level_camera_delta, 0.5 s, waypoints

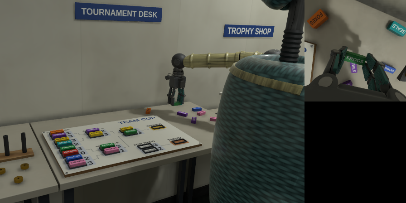R 161 485 1615, -1 100 1, 84 0 54, 55. Base. Camera 545, 2 29 96, 100 -5 0

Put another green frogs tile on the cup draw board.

R432490325499503500489 B500500500
